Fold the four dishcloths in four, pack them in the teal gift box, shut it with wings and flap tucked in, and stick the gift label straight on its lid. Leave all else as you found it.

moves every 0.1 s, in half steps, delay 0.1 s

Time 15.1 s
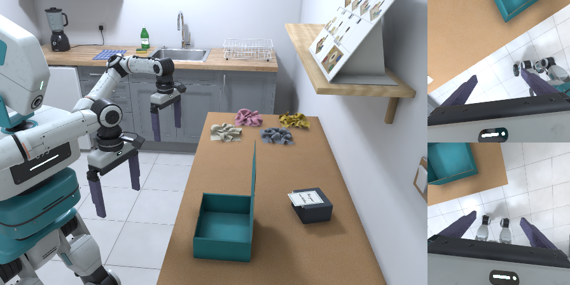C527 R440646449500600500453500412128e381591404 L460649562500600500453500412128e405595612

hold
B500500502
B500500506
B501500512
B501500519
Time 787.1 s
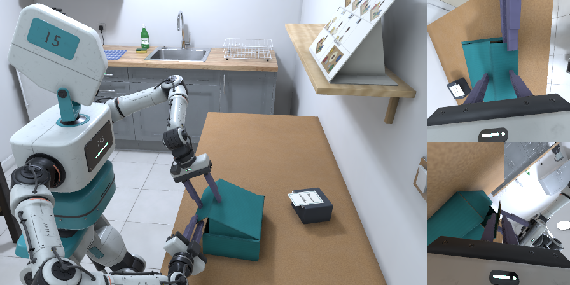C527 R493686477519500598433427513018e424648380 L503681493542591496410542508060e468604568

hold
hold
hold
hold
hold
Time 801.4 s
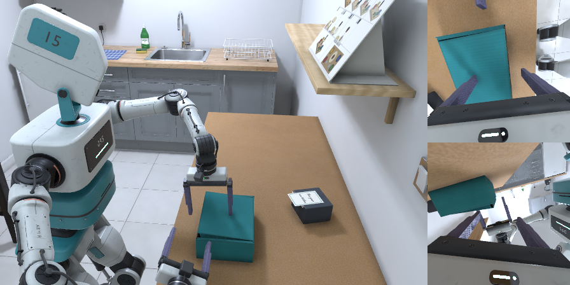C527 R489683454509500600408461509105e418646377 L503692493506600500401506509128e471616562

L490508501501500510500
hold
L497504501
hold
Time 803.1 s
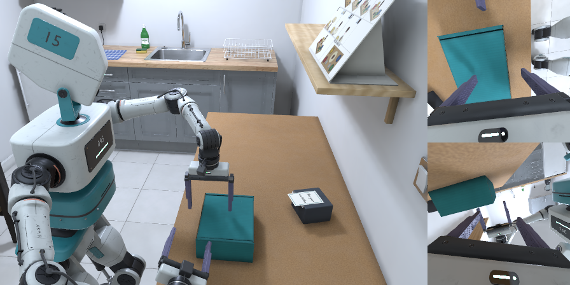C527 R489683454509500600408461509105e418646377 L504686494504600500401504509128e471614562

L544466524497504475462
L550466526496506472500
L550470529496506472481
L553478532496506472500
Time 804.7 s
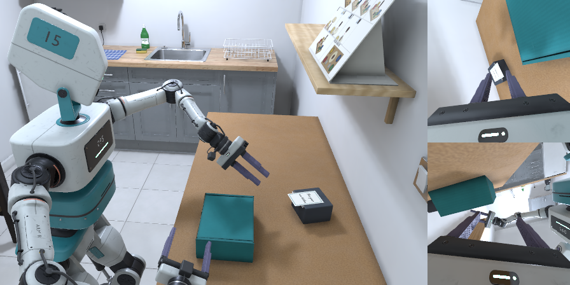C527 R489683454509500600408461509105e418646377 L553676522578555471449584519038e462619603

L549524516488508469496
L542524512488506469500
L536524506489506472500
L531526503490506475500
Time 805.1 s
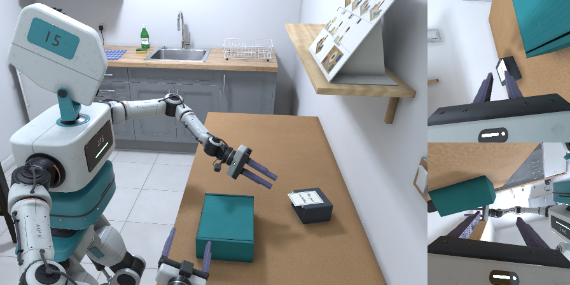C527 R489683454509500600408461509105e418646377 L563682525586534462469594513034e460636607

L525526497490504478500
L522528495490504478500
L521528492490504478500
L519530493491504480500
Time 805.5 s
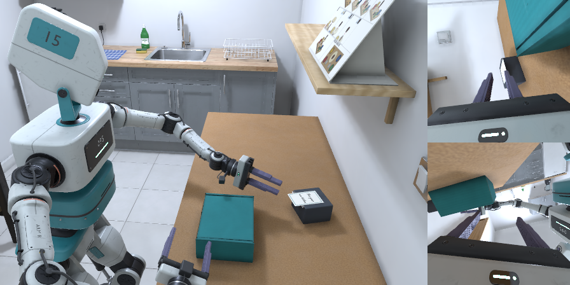C527 R489683454509500600408461509105e418646377 L569688524589516456486599507034e456657604

L514526492492502483500
L510518492494502487500
L507518500498500492500e467570447
L505514508e479540469
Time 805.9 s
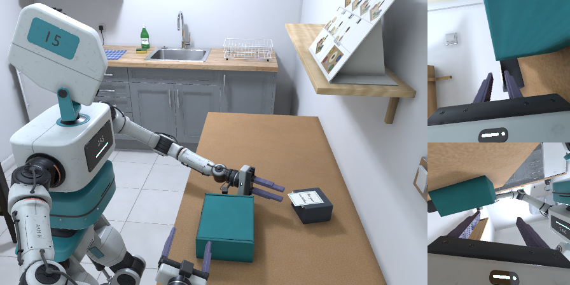C527 R489683454509500600408461509105e418646377 L572693522588504454496600501034e449678593

hold
hold
hold
hold
hold
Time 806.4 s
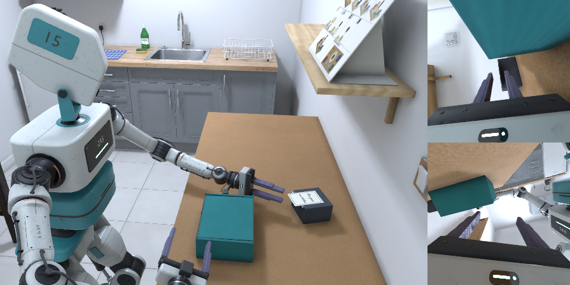C527 R489683454509500600408461509105e418646377 L572695523589504454497600502034e446684589

hold
L500498500
hold
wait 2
L511492490499500497497e494520464
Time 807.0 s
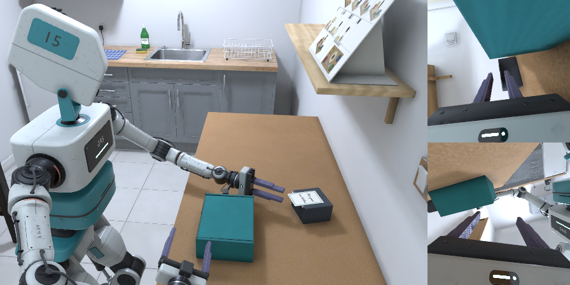C527 R489683454509500600408461509105e418646377 L572694523589503454497600502034e446683589

L521498489500500500496e487538426
L524510491e493530420
L526510492500498500500e504510432
L528504489
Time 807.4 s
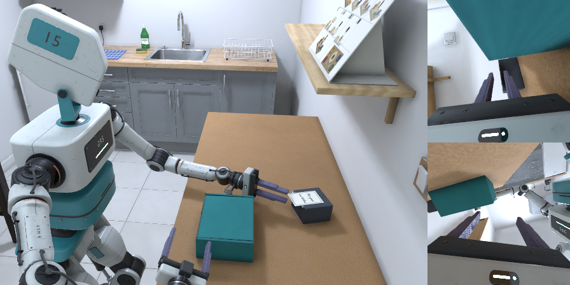C527 R489683454509500600408461509105e418646377 L576695521589504454497600502030e445689577

L524502487498500499496
L519502488
L513502494
L508500498
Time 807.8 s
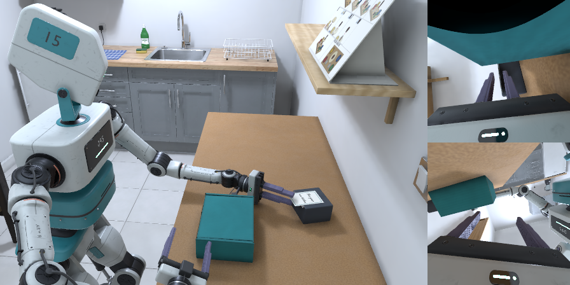C527 R489683454509500600408461509105e418646377 L581695518589502454498600501026e448687566

hold
hold
L500500500500500500474
hold
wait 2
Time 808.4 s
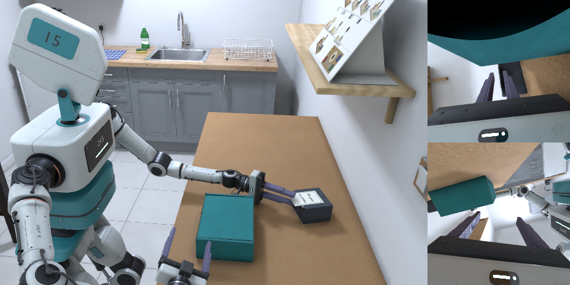C527 R489683454509500600408461509105e418646377 L582695518589502454498600501026e449686565

hold
hold
hold
hold
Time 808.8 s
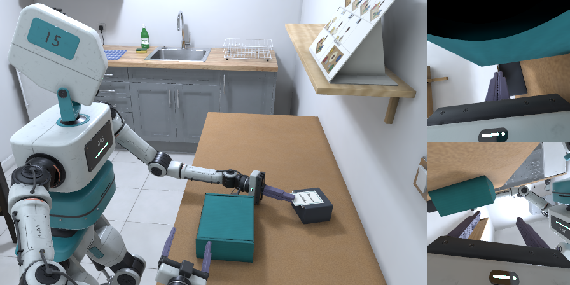C527 R489683454509500600408461509105e418646377 L582695518589502454498600500000e449686565

hold
hold
hold
hold
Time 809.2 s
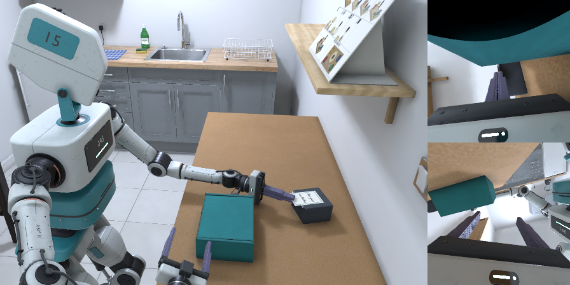C527 R489683454509500600408461509105e418646377 L582695518589502454498600500000e449687565

hold
hold
L499502502
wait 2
R500500500 L500500500
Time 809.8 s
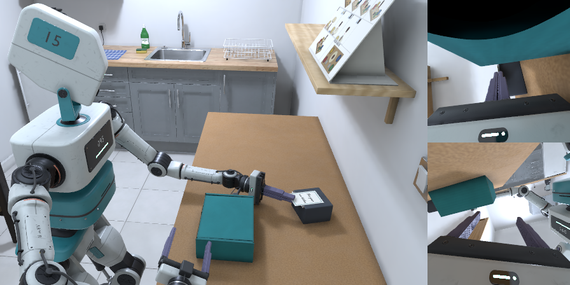C527 R489683454509500600408461509105e418646377 L582695518589502454498600500000e449687565

L498496499
L497492501
L497490501
L499488502
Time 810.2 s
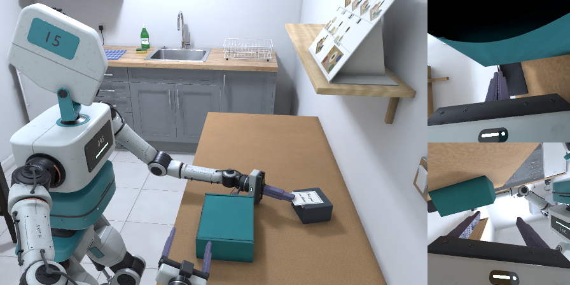C527 R489683454509500600408461509105e418646377 L581694518589502454498600500000e449687566

L502488501
L501490498
L502492501
hold
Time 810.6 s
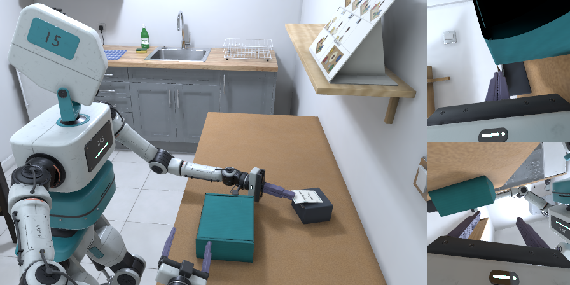C527 R489683454509500600408461509105e418646377 L581692518589502454498600501000e449686569

L500498500
hold
hold
R503492499494498499491 L500486500
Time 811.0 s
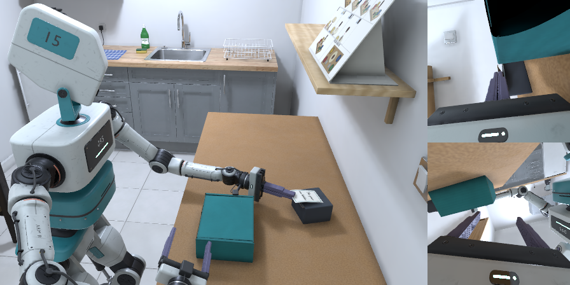C527 R489683454509500600408461509105e418646377 L582691518589502454498600501000e449686569

R506486501488498500483 L500474500
R508482502484498500500 L499466502e513480541
R509480501482496498500 L498464499e504494517
R510478499480496497491 L498460499500500500500e496508488
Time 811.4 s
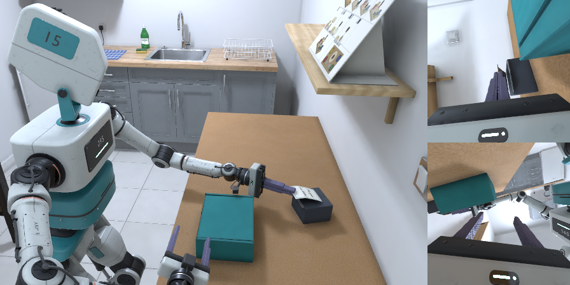C527 R491680454508509599408463511088e418643376 L581686518589502454498600501000e451683575

R513476501478496498500 L498462499
R515474502474494496491 L496462500
R516476505472494497500 L489466498
R517480503473494498493 L482468496500502500500
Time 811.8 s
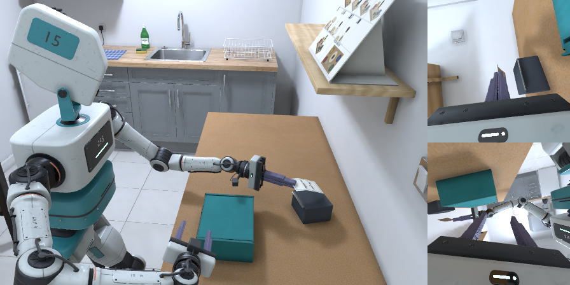C527 R493674455504527596407467513071e420636376 L581677518589503454497600501000e450685572

R517484506473494498500 L472470492500504500500
R521486508472494497494 L466474491500504500500
R523486512469494497500 L461480490500504500500
R525488513467494496493 L456488487498506499500
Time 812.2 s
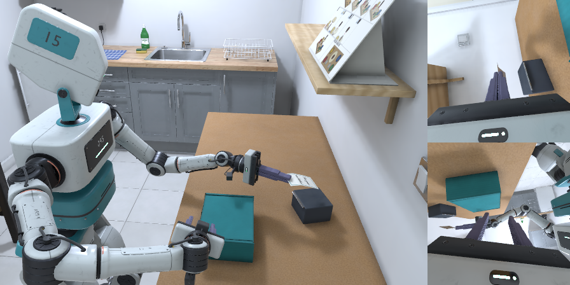C527 R498671456501546589405472516058e424628378 L574671517588503452497600501000e446689569

R527488514467494496500 L452496482498506499500
R528490512467494496493e540448538 L445500478500508500500
R528490515465492495500 L437500473501508498500e463526508
R528490515465494495493 L429500471501510498500
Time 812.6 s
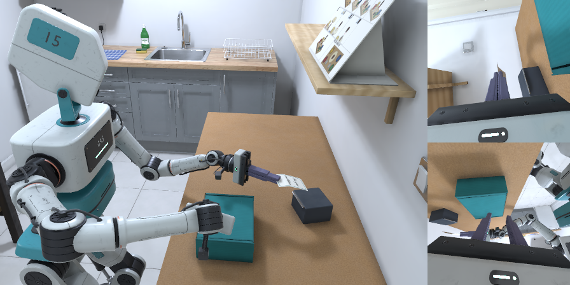C527 R504669459498567574404479517044e432618385 L563670513585503448498600501000e439694569

R527492517467494496500 L423500465500510500500
R526494516467494496494 L421500464500510500500
R524496515469494497500 L421500464500512500500
R522498514472494497500 L420502465500512500500
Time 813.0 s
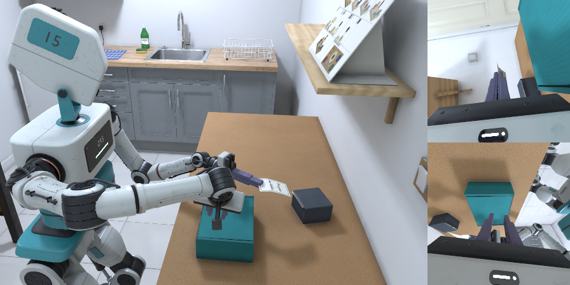C527 R509667463497584555402486517031e441609397 L546670505581503442498600502000e429700568

R520500513472494497500 L422502466498510499500e452518506
R519500511473496495500 L427500469498508499500e455516505
R519502514473496495500 L433500475500508500500
R519502514472494497500 L438502478500508500500
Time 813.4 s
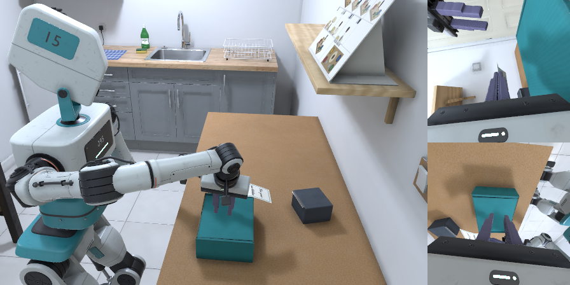C527 R514667465498593536401492515031e447603408 L529670499577502437498600501000e418704569

R519502514473494498500 L444504480500506500500
R518502513473494498497 L447506484500504500500
R516504512474496496500 L448510485500504500500
R514502511477496495500 L452512487500506500500
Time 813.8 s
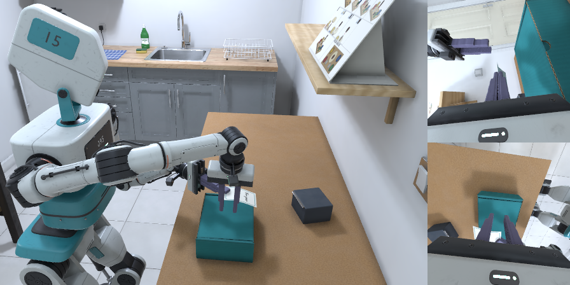C527 R518667468498599516401496512031e451600423 L517672495575503434498600502000e409707568

R513502510480496497500 L458512488e467502515
R511502509484496500500 L464510490500504500500
R507504507489498498500 L474510493
R503502502494498499500 L483506497
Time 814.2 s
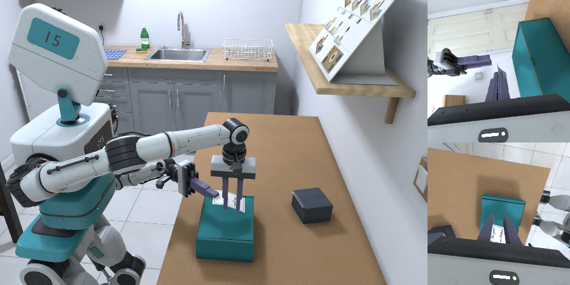C527 R520668471499600502400499509028e454599434 L508674492573502432498600502000e401708570

R502500501 L492502498
hold
hold
hold
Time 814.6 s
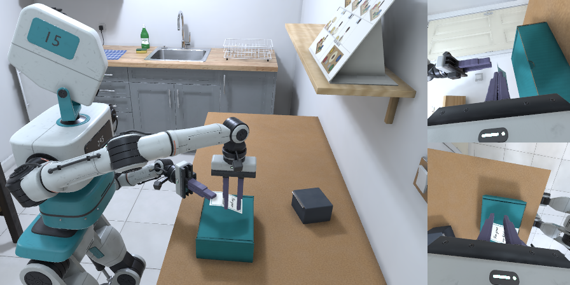C527 R521668471500600500400500509028e454600436 L506675492573503431498600502000e399708570

L503504499500500504500
L506510499500502507500
L507512500501502510500
L509514501502500513500
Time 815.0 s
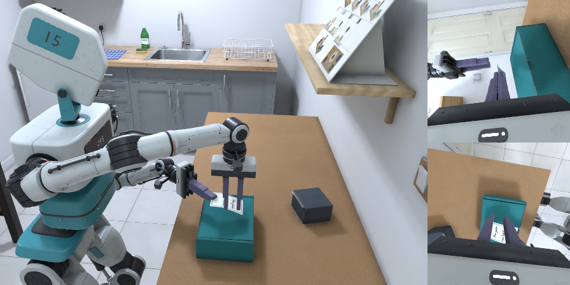C527 R521668471500600500400500509028e454600436 L507676492572505431495600502000e400708569

L510518499502500513500
L509520501501502510500
L504520500500502507500
L503518499501500506500
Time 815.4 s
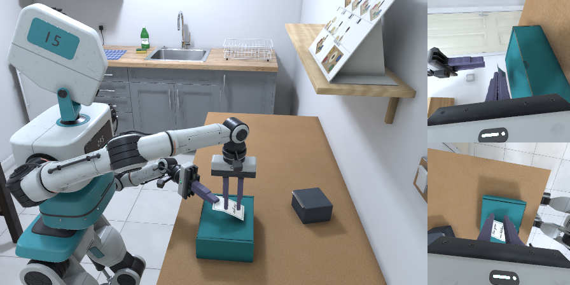C527 R521668471500600500400500509028e454600436 L509680492571512430486599503000e402708568

L501520498
L497520501
L494520501
L496518500
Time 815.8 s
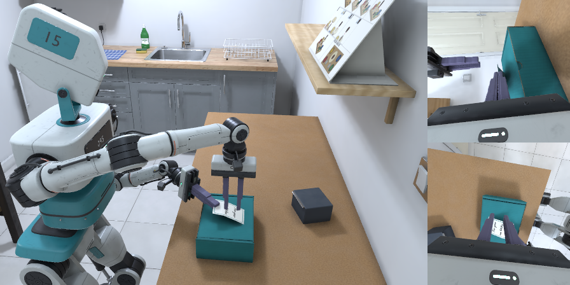C527 R521668471500600500400500509028e454600436 L509684492571513430484599503000e401708568

L497516501
L497514501
L497514501
L496512500
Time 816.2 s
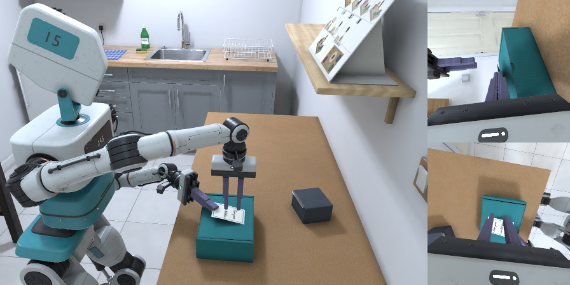C527 R521668471500600500400500509028e454600436 L508687492571513430484599503000e399708570

L496508500
L497506501
hold
hold
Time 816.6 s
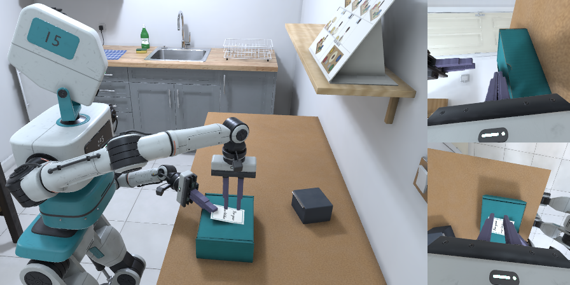C527 R521668471500600500400500509028e454600436 L507689492571513430484599503000e397708570

hold
R503506514500500500494
R507514528500500500488
R512522538
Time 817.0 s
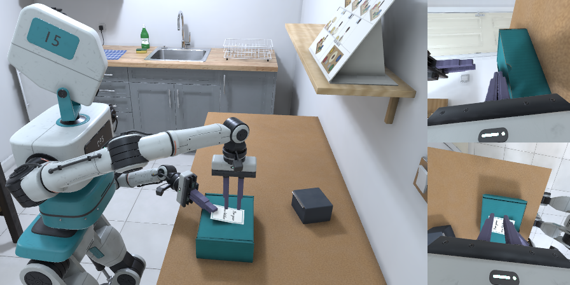C527 R521669473500600500400500509028e455600437 L507689492571513430484599503000e397708571

R513526543498500499483
R512532545
R513534543500500500494
R515534537
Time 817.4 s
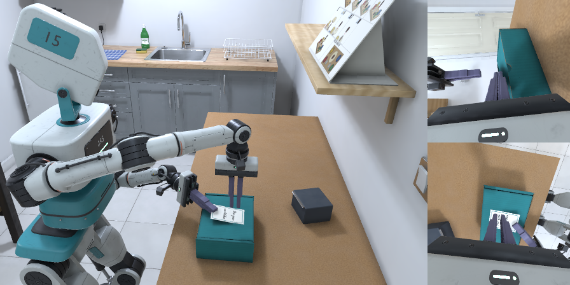C527 R524675482500600500400500509004e457606446 L507689492571513431484599503000e397708570

R513536532
R509540524
R507546519
R508544514
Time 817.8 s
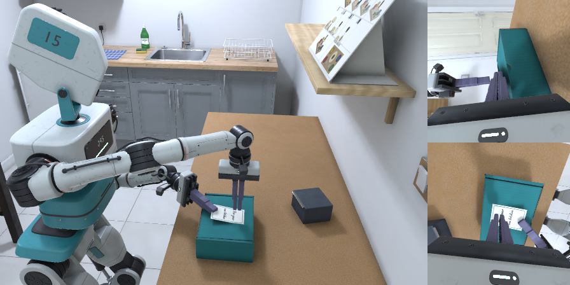C527 R526683488500600500400500509005e459614455 L507689492571513430484599503000e397708570

R505538510
R504528505
R502522501
R500514500
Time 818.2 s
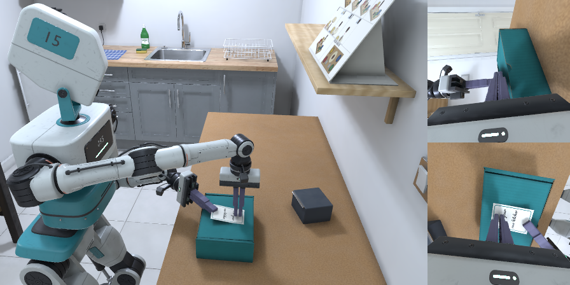C527 R527691490500600500400500509005e459620459 L507689492571513430484599503000e397708570

R500512500
R500508500
R500508500
R500510500
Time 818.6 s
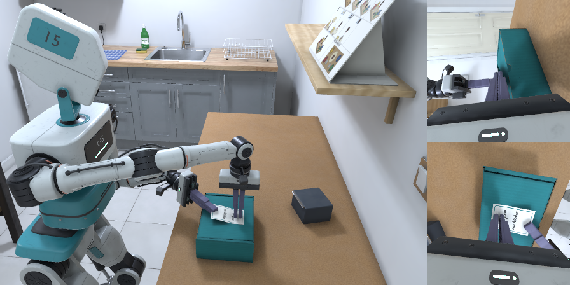C527 R527692490500600500400500509005e459621458 L507689492571513430484599503000e398708570

R500508500
hold
hold
hold
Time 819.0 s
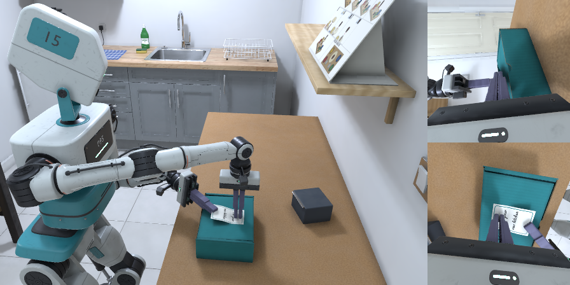C527 R527693490500600500400500509004e459621458 L508689492571513430484599503000e397708570

L500498500500500500510
L500494500500500500514
L500492500
L498492499
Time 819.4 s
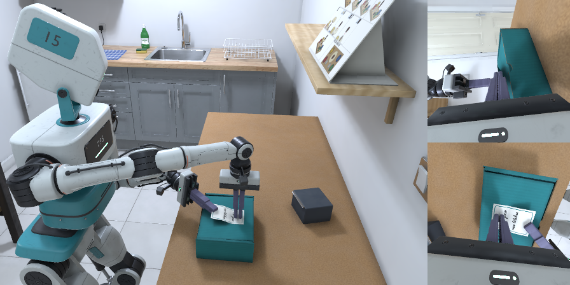C527 R527693490500600500400500509004e459621458 L508688492571513430484599502006e398708570

L500494500
Le505500508
L498500503
L494500506
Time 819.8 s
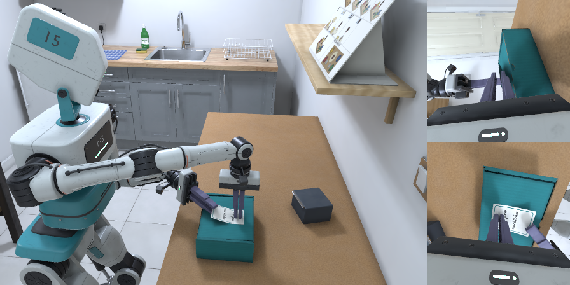C527 R527693490500600500400500509004e459621458 L507687492571513430484599503014e398708570

L488500512
L482498517
L478498524
L475496529500500500508
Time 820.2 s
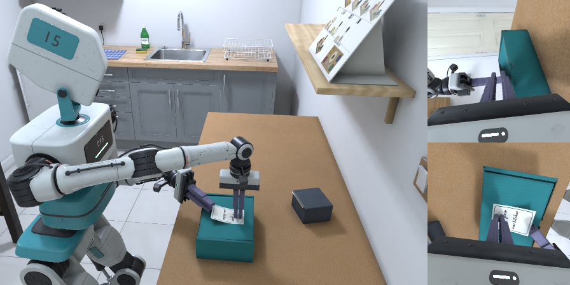C527 R527693490500600500400500509004e459621458 L504687495571513431484599503014e396708573

L473492537
L473486547500500500517
L474482557
L474478561500500500516e478480566
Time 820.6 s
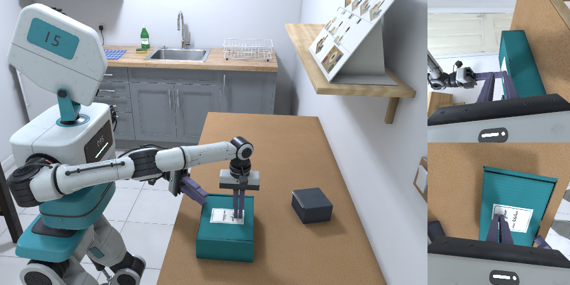C527 R527693490500600500400500509004e459621458 L498684504571513431484599503031e389706580

L478480552
L483484539
L492492521
hold
